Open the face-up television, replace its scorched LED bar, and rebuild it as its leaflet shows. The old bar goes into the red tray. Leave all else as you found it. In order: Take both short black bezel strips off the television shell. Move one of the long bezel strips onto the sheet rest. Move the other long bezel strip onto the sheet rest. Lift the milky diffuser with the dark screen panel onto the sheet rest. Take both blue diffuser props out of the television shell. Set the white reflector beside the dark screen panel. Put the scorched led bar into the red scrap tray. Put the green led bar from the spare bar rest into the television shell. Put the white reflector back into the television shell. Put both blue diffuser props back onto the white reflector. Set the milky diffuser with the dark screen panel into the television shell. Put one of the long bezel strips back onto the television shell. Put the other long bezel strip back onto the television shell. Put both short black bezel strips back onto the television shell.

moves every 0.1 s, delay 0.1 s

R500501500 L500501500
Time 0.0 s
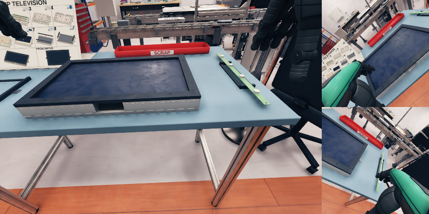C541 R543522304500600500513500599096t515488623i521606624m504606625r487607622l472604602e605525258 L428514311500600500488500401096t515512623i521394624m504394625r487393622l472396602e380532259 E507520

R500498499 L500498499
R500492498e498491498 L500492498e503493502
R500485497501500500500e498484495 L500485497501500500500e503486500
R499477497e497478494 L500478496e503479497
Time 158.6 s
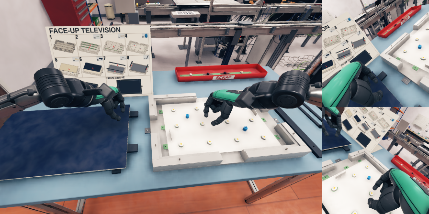C547 R539592326479598495460496591012t515528625i516565626m506544575r490540566l478539559e625539252 L459593329522597500479504402010t515472624i516438625m507457574r490460566l479461559e379551250 E494540

R468501499498505505500t500506498i500492498m500500498r500500499l501500499 L446502490498495495500t500495499i500504499r500500499l501500500
R468501499498505505500t500501500i500498500m500500499r500501500l501500500 L446502490498495495500t501492498i501505498m500500498r500500498l500500498
R468502499498505505500t500505499i501496499r500500499l501500499 L445502490499495495500t500501500i499498500m500500501r500500501l501500500
R468502499498504505500t500508498i501493498m500500497r500500497l500500497 L445502490499496495500t500499500i500501500m499500500r500500501
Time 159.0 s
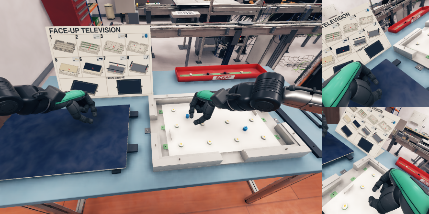C547 R527592325472596494465496594006t515531624i516560625m506544573r490540566l479539559e622542259 L439593326528596500486504401001t516466623i516443624m507456573r490460564l479461558e373545235 E494540

R468501499499504505500t499499501i499503501m500500501r500500501l500500501 L445502490499496495500t500497499i500504499m500500498r500499498l500500499
R468501499499505505500e484506525 L446501490499496495500t501491498i502510497r500500497l500500497
R468501499498505505500i499507502m500500502r500500502l500500502 L446502490499495494500t499502501i499495501m500500501r500500501l500500501
R468501499498504505500t500498500 L446502490499495494500t499506502m500500502r500500502l500500502
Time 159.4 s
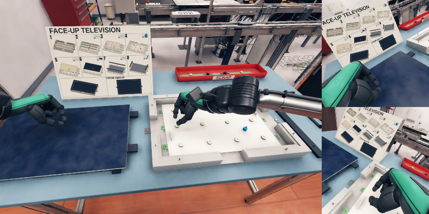C547 R512592325464593493473496596007t514531625i515562626m506544574r490540566l479539560e615546272 L414593321536593502494504400000t516462622i517447623m507456571r490460563l479461557e371535217 E494540

R468502499498504505500 L446502490499496495500i498490503r500500502l500500502
R468501499499505505500 L446501490499496495500m500500501r500500501l500500501
R468501499499505505500 L446501490499496494500e501500489
R468502499498505505500 L445501491499495494500e501502492
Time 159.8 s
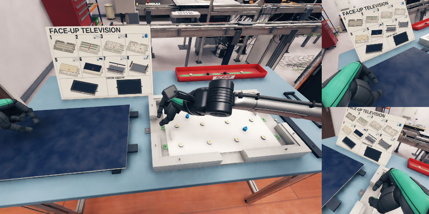C547 R500592325458591494478497598008t515531624i515562626m506544574r490540566l479539560e609550279 L393593317542591503500503400008t515469624i515437625m507456574r490460566l479461559e372531211 E494540

R467502499498504505500 L446501491499495495500
R468501499498504505500 L445503490499496495500
R468501498498505505500 L446501491499496495500
R469503499499505505500e474510516 L447503491499495495500
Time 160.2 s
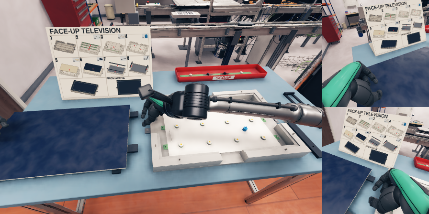C547 R484593325450587494486499599008t515531624i515562626m506544574r490540566l479539560e596557288 L368593313549587505508502400008t515470624i515437626m506456574r490460566l479461560e372533211 E494540

R473512499499504504500 L454512492499496496500
R479522500499503503500 L464522493499497497500
R488528500 L480528497
R496528499 L493528499500499500500
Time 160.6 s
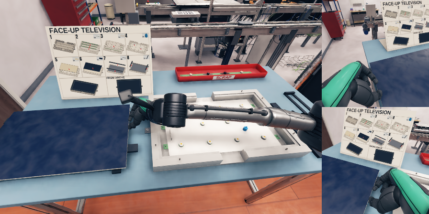C547 R475598324447584495490500599008t515531624i515562626m506544574r490540566l479539560e590561291 L353598310553584507512500401008t515470624i515437626m506456574r490460566l479461560e372535215 E494540

R501518499 L500518499
R501507499 L501507499
hold
R500501500
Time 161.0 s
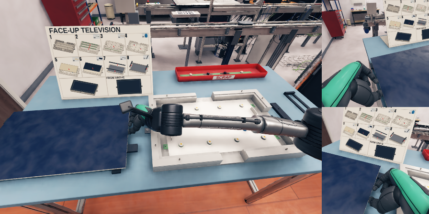C547 R475604324446584495490500600008t515531624i515562626m506544574r490540566l479539560e588565290 L353604310553585507513500401008t515470624i515437626m506456574r490460566l479461560e371537217 E494540

hold
hold
R501501501
hold
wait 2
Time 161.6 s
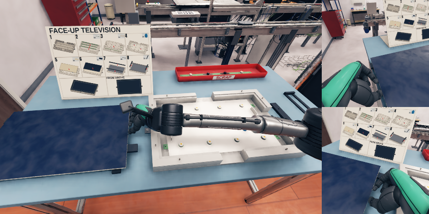C547 R475604325446584495490500600008t515531624i515562626m506544574r490540566l479539560e588565290 L353604310553585507513500401008t515470624i515437626m506456574r490460566l479461560e371537217 E494540

R500508499 L500507500
R501514498500501500500 L500513501500501500500
R501517498e500503498 L500517501
R500515499 L500515501
R497510500 L502510500
